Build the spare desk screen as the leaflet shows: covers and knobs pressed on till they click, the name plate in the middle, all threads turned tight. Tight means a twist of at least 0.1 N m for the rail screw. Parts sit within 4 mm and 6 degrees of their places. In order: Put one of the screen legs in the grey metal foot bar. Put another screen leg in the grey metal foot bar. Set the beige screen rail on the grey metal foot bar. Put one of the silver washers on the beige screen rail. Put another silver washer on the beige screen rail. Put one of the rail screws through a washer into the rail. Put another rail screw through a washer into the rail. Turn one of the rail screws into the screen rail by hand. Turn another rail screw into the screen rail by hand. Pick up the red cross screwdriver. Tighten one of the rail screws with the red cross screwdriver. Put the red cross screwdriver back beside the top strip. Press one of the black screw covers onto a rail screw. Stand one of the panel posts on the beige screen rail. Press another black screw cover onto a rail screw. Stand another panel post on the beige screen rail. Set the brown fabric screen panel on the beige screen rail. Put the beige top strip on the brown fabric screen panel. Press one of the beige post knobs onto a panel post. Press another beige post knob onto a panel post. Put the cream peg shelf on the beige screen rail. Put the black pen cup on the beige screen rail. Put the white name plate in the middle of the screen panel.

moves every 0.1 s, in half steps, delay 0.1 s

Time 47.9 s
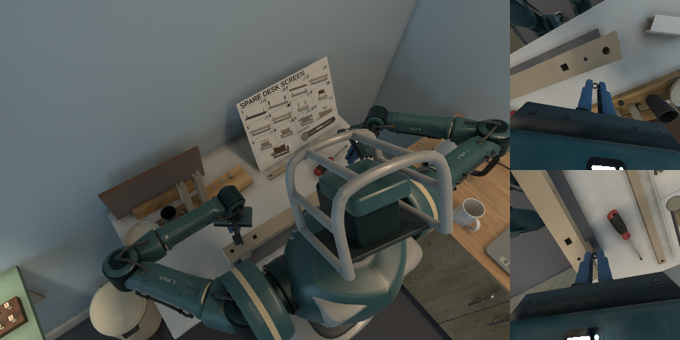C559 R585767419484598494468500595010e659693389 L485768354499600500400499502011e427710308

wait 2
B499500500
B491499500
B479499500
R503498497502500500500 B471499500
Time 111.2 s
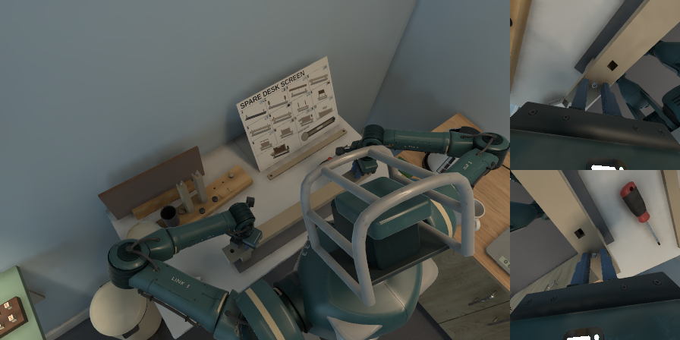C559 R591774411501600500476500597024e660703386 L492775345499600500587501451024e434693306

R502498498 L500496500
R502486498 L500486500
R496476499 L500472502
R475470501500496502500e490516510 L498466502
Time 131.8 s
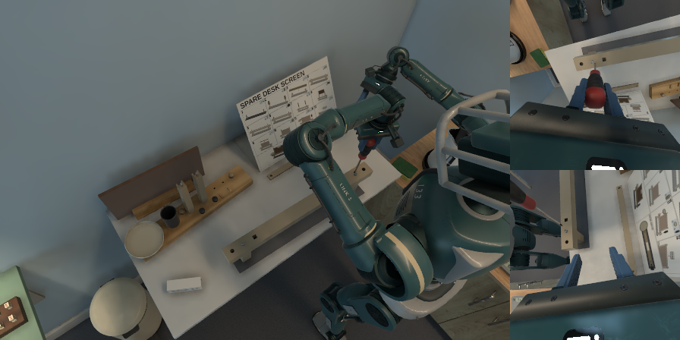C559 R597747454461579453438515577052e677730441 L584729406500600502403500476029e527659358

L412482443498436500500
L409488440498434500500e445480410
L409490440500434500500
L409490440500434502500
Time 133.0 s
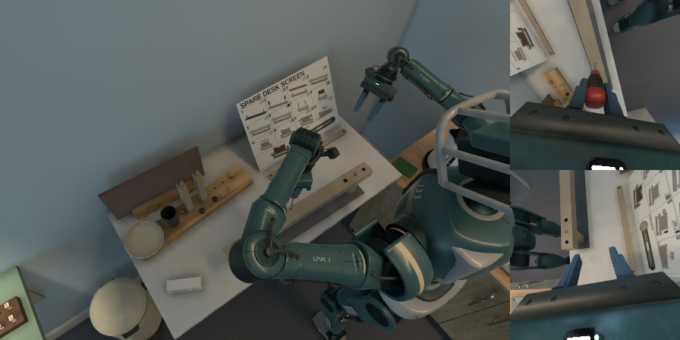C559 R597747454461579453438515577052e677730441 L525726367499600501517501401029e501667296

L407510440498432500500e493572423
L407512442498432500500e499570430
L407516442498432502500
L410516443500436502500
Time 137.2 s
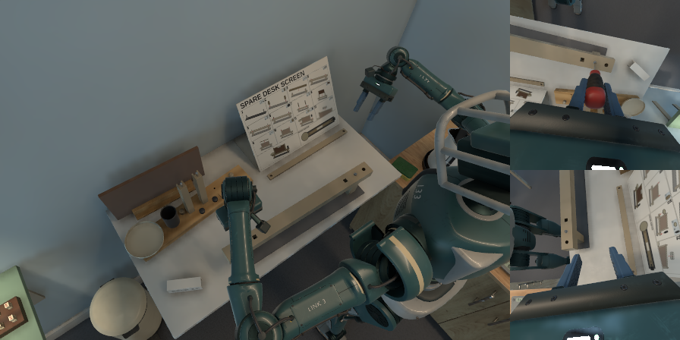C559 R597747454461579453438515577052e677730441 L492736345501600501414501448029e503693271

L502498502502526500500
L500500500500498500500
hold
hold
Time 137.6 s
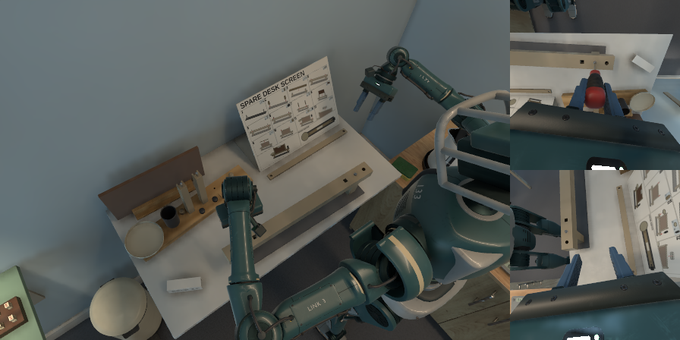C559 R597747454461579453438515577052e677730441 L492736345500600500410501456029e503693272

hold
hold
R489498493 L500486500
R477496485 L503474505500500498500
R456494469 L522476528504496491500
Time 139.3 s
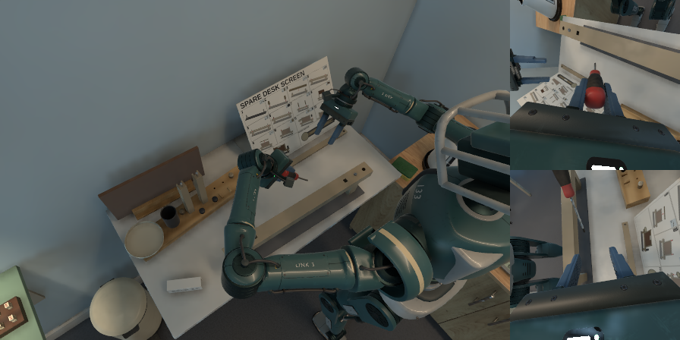C559 R560747429461579453438515577052e649733438 L531744395555577533441564451029e495689305

L563530584517488469500
L560526581515490471500
L555524574514492473500
L539520554511492480500
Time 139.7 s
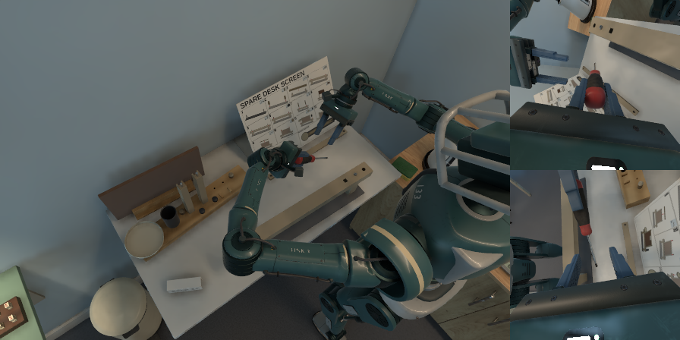C559 R560747428461579453438515577052e649733438 L543749411567560544458579455029e495696315

L523512534507494487500
L511504517
L503500505502500498500
L500500500
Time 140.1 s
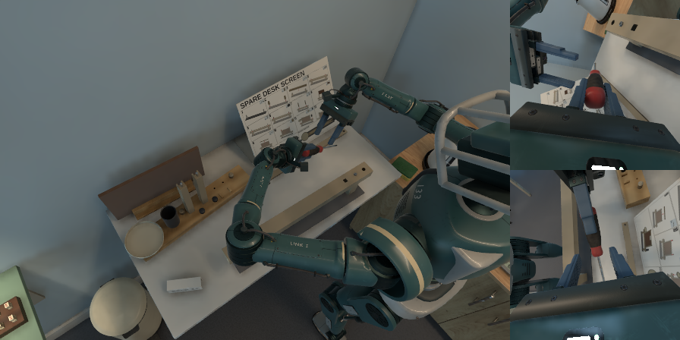C559 R560747429461579453438515577052e649733438 L550752419571551549469585458029e496703322

hold
hold
R495508497
R488518491
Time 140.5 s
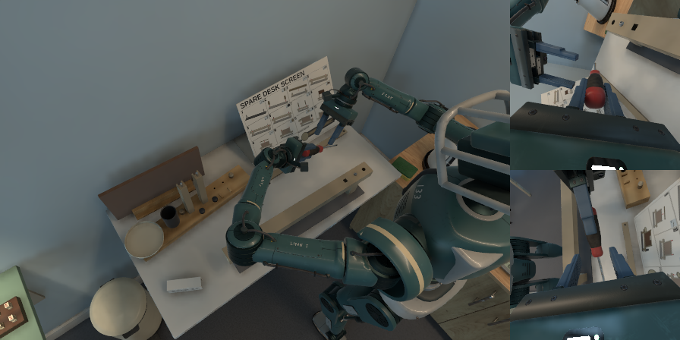C559 R559748428461579453438515577052e649733438 L549752419571550549469585458029e496703322

R482534481
R479544475500500502500
R481538477
R487524485
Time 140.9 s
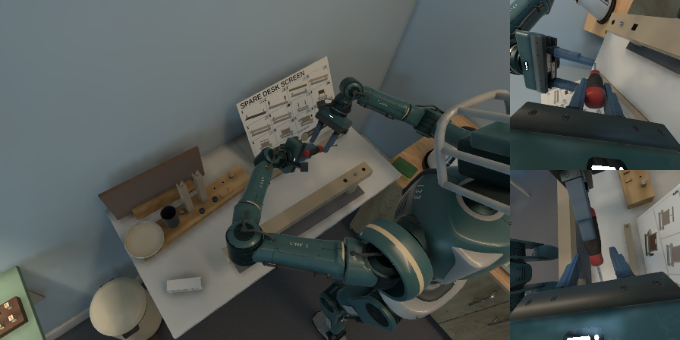C559 R555756424460578452437515577052e647736435 L549752419571550549469585458029e496703322

R495512493
R498504498
hold
R500500500500500500460
R500498500500500500460
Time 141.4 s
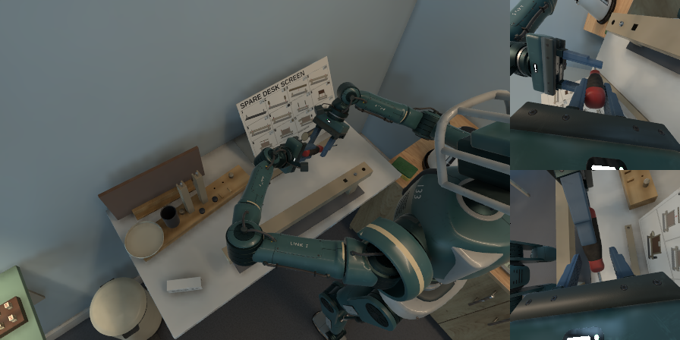C559 R554757423460579453438515577052e646737435 L549752419571550549469585458029e496703322

R500498500500500500460
R500500500500500500462
hold
hold
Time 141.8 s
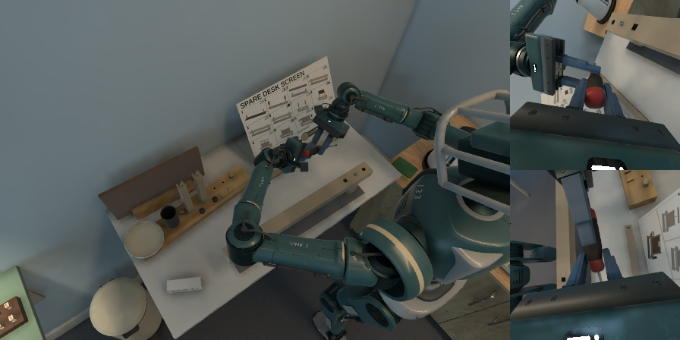C559 R554757423460579453438515577029e646737435 L549752419571550549469585458029e496703322

L500500500500500498500
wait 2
L500498500
hold
L500498500500500500528
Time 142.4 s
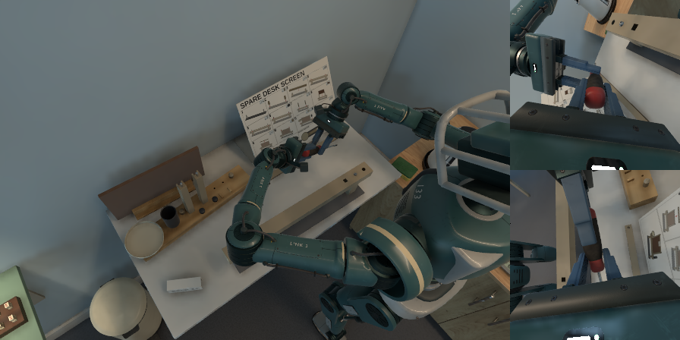C559 R554757423460579453438515577029e646737435 L549753419571550549469585458029e496703322

hold
hold
hold
hold
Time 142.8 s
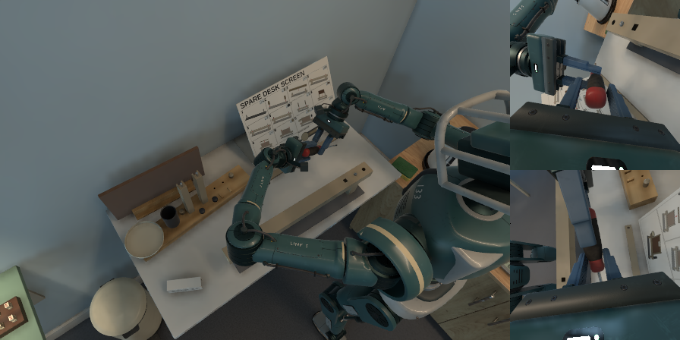C559 R554757423460579453438515577029e646737435 L549752419571550549469585458055e496703322

hold
L498500500
L490494491
L477484483
L460470470e494482464
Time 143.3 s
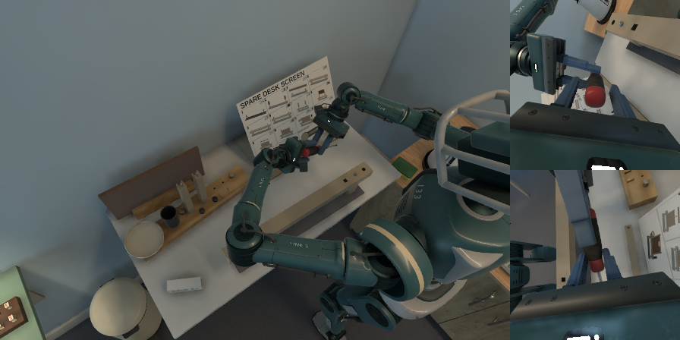C559 R554757423460579453438515577029e646737435 L548751418571550549469585458057e496703319

L447462463e494478456
L454468467e496484456
L468478476e498492473
L486488491e499496485
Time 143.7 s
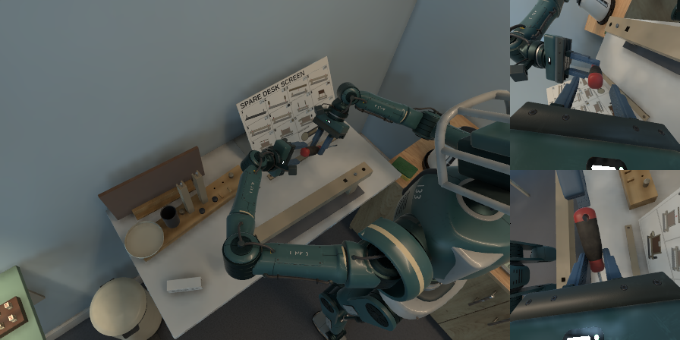C559 R554757423460579453438515577029e646737435 L538745411571550550469585458057e495699311

Le499496496
L500500500
hold
R502500500e502488498 Le500490502
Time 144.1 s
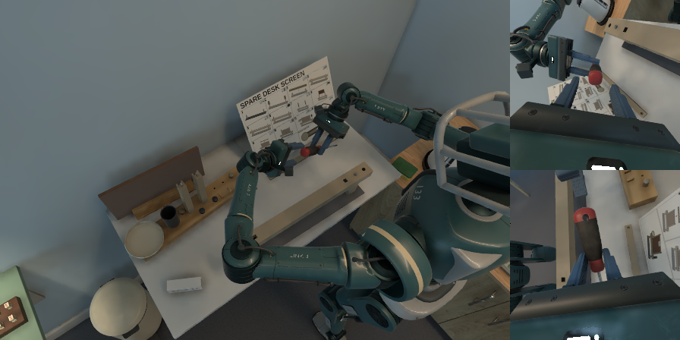C559 R554757423460579453438515577029e646738435 L537744410571550549469585458057e495699310

R505510503503500497500e505490497
R512524511507498495500
R522548519514496493500
R533566528519494488500
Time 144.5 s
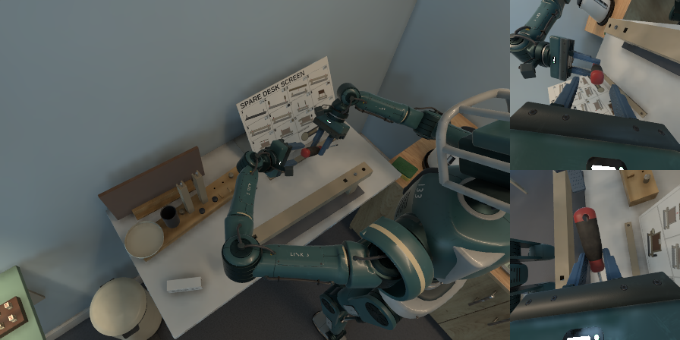C559 R556761425463581455437513577029e648737435 L537744410571550549469585458057e495697311

R540580532523494487500
R543586534526494485500
R543586536528492484500
R543584538526492483500
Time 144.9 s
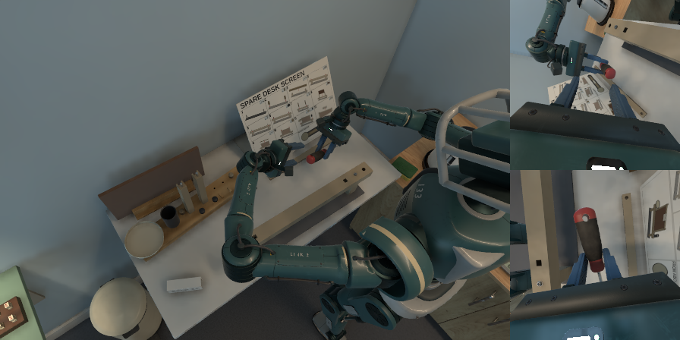C559 R564776431472590467435507576029e652738435 L537744410571550549469585458057e495697311

R542580534526494485500
R537570529523494489500
R528552523516496491500
R517532516510498494500
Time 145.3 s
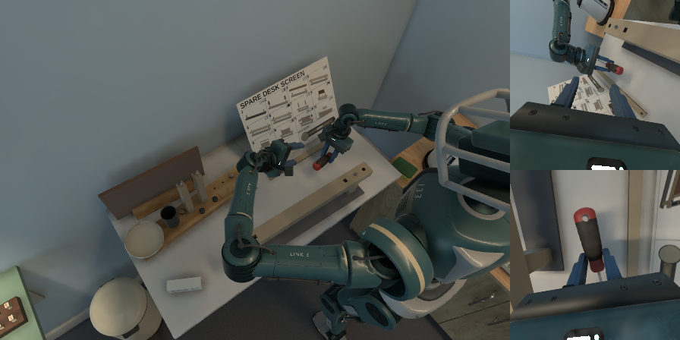C559 R574795439484598485431500572029e656740434 L537744410571550549469585458057e495697311

R506514508
R502504500502500498500
hold
hold
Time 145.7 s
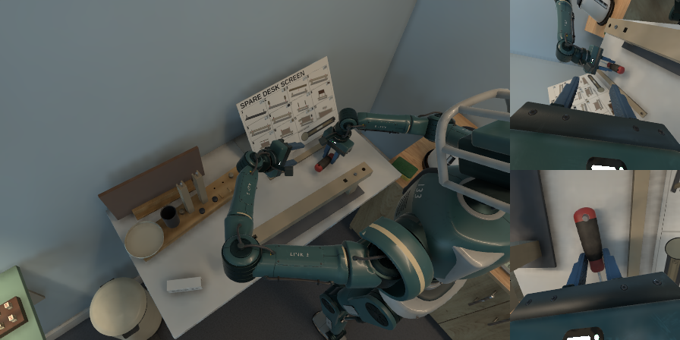C559 R575798440487598488431499572029e656740434 L537744410571550549469585458057e495697311

hold
hold
R500508500
R500518500
R498528500
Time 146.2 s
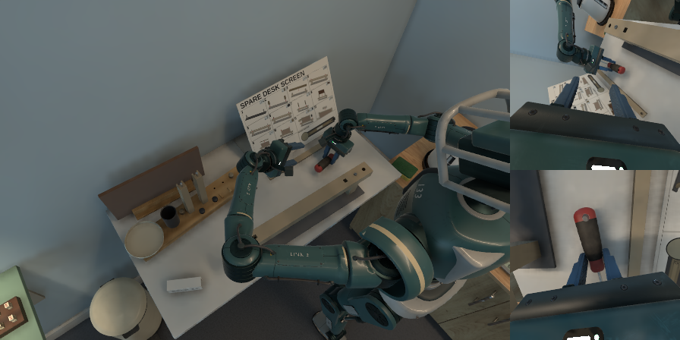C559 R575799440487598488431500572029e656741434 L537744410571550549469585458057e495697311

R498530500
R500524500
R502516502
hold
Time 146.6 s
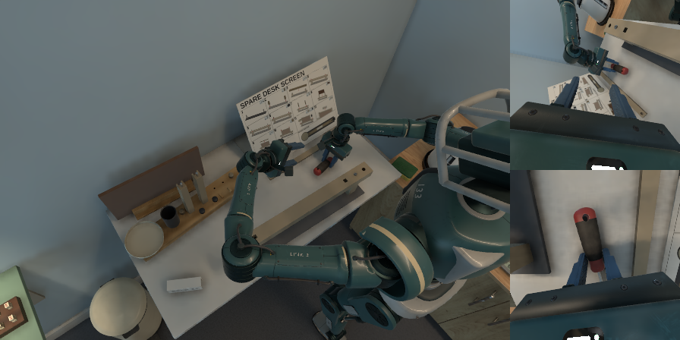C559 R575805440487598488431500572029e655743432 L537744410571550549469585458057e495697311

R500502500
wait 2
R500502500500500500523 L492506498501508506476
L481516494501520513500
L470526489502532519500
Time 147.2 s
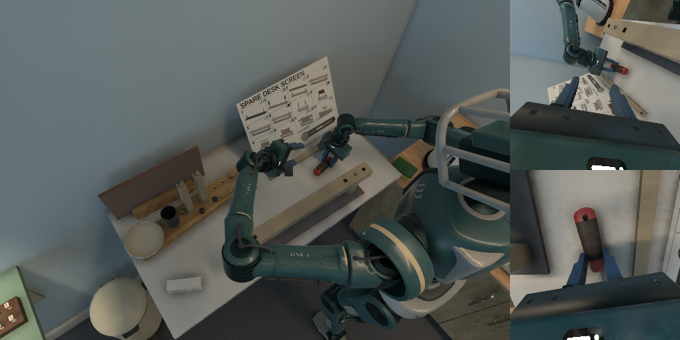C559 R575805440487598488431499572038e655743432 L536745410572552546465584460057e495697312

L462534485501542525500
L453538483501550531500
L447542482500556535500
L445544481500558535500
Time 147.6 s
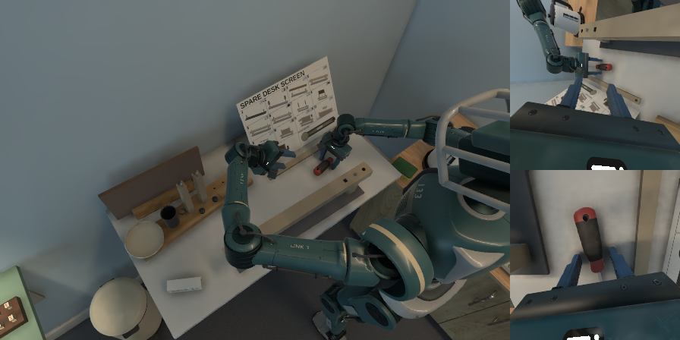C559 R575805440487598488431499572052e655743432 L527752407572566523438575477037e496698323

R500498500 L443544481502558535500
R500490500 L440544482502558535500
R502478502 L438544482502558537500
R505462505 L438544484502558537500e517488545
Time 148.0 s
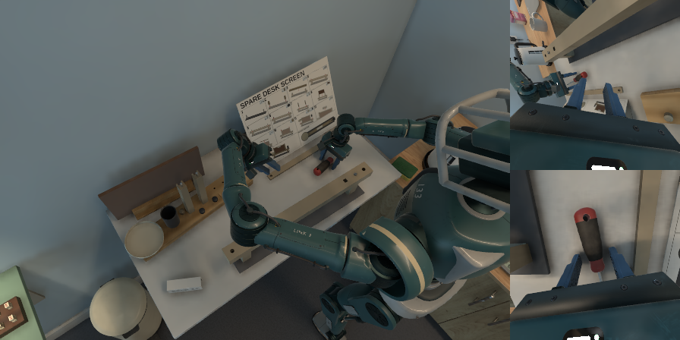C559 R575803440487598488431499572052e656742433 L514761402556582495418557510033e500697335

R506450508 L436542485502558535500
R505456505 L436542485502558535500
R503472503 L435542487502556537500
R502486502 L435540489502556537500
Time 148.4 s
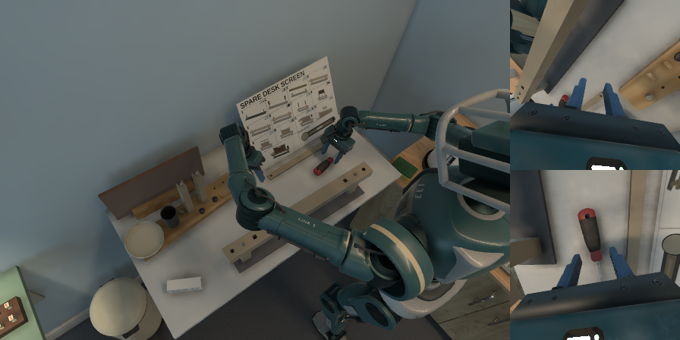C559 R576795441486598488431499572052e657740435 L502769400531593480418537543033e502696341

L435538489502558535500
R500500500 L434538491502558535500
L434538491502558535500
L434536491502558535500
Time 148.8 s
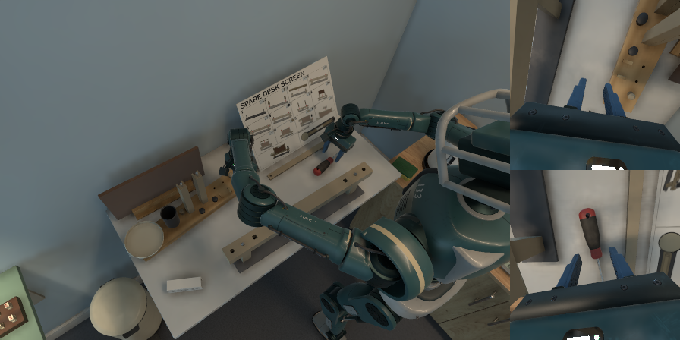C559 R576793441487598488431499572052e657739436 L486779397491597476440514579033e503696342

L438534494502556535500
L441532497501552533500
Re498500500 L448528496502546529500e491516477
L460522497501538521500e489520475
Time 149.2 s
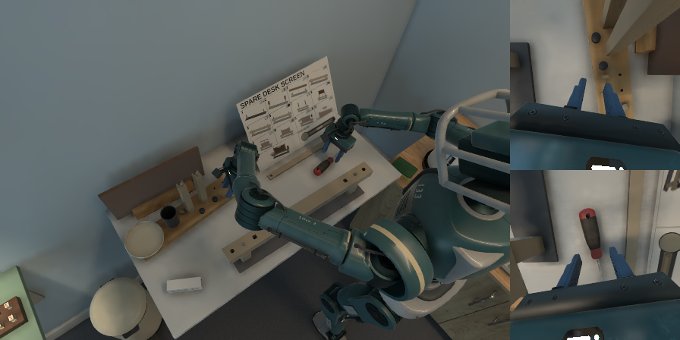C559 R576793441487598488431499572052e657739435 L473786396459590487475503597033e501698339

L473514500501526515500e492522480
L487506501502512509500
L496502499
L500500500500500500500
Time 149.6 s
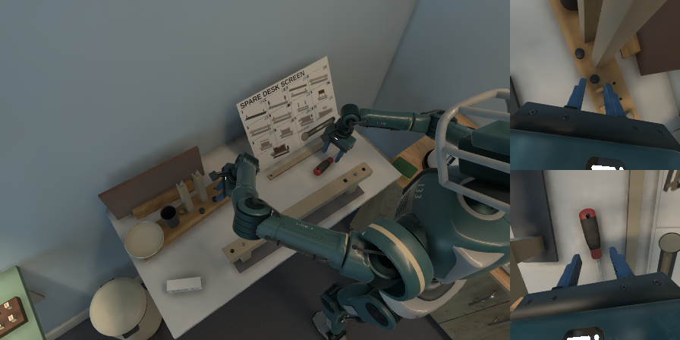C559 R576793441487598488431499572052e657739435 L468788396450586495490501600033e500700336

L500500500
hold
hold
L496506499
L490516498
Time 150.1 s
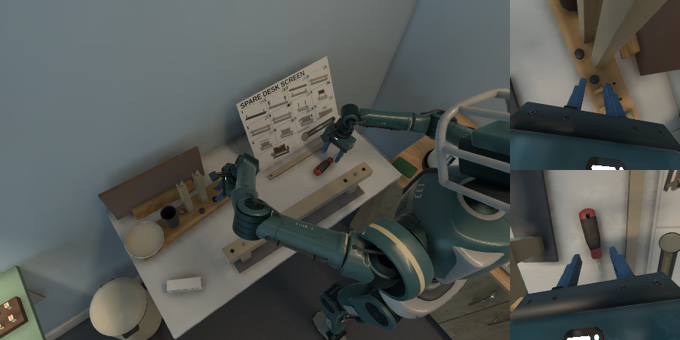C559 R576793441487598488431499572052e657739435 L468789396450586495491501600033e500701336

L484528498
L480534499
L484530500
L490520500
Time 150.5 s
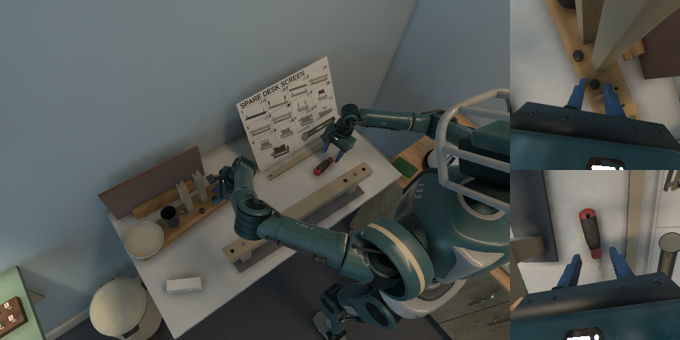C559 R576793441487598488431499572052e657739435 L464795395450586494490501600033e501705338

L494510499
hold
hold
L500500500500500500468
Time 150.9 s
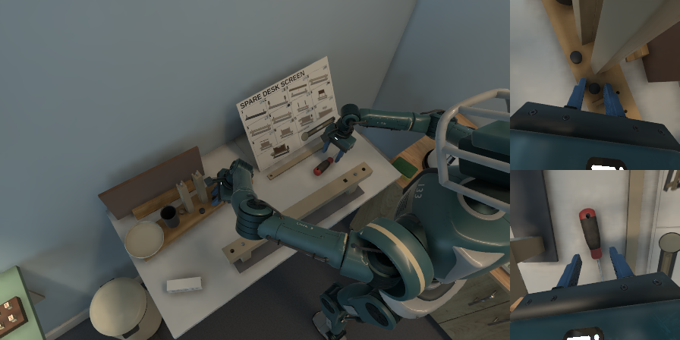C559 R576793441487598488431499572052e657739435 L463797395450586495491501600033e501706338

hold
hold
hold
hold
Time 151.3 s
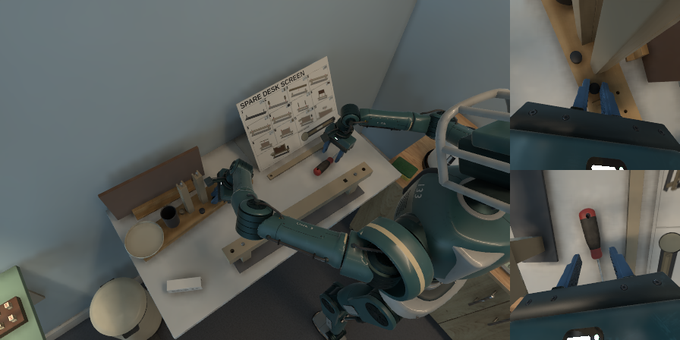C559 R576793441487598488431499572052e657739435 L463797395450586495491501600020e501706338

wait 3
L500488500
L501474496
L511458480500496500500
L521448460500494500500
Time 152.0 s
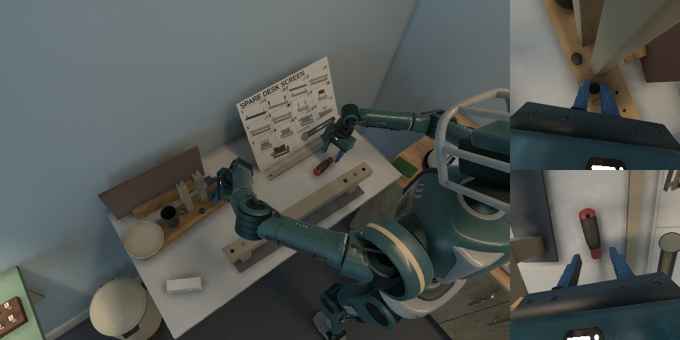C559 R576793441487598488431499572052e657739435 L463793395450586495490501600020e500702335

L532446440500490500500
L539450427500488500500
L542454421498486500500
L543456419498486500500
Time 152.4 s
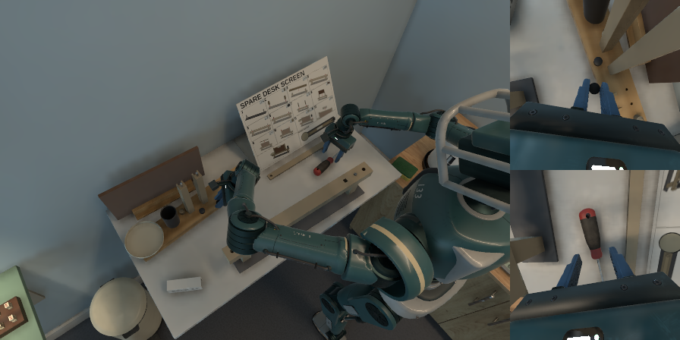C559 R576793441487598488431499572052e657739435 L471782381450586492483500599020e496694320

L545456418498486500500e492492416
L544458416498486500500e497496415
L544462416500486500500e502492420
L546466416500488500500
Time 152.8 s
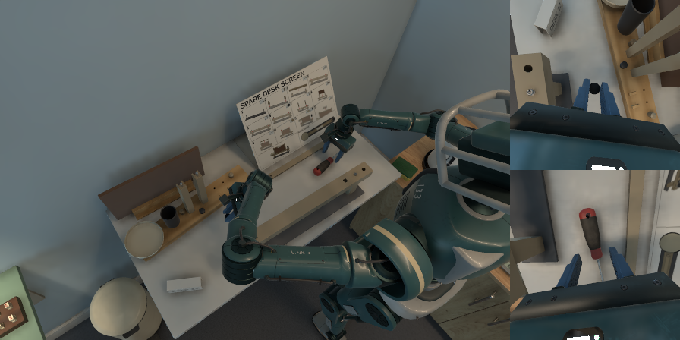C559 R576793441487598488431500572052e657739435 L480772364451586487474500596020e495692302

L543472419498488500500
L539478427498488500500
L529484445498492500500
L518490465498494500500
